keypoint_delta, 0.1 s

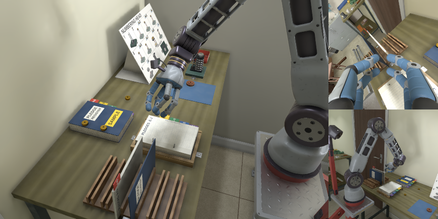R 1 526 617, -37 64 -67, -57 41 71, 16, tips 18 -16 146, 18 16 147, -18 15 146, -18 -16 146. Base. Camera 747, 3 65 76, 100 -5 0

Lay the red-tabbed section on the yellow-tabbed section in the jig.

R474486461524516505508510506t500501500i500500500m500500500r500500500 B500500500
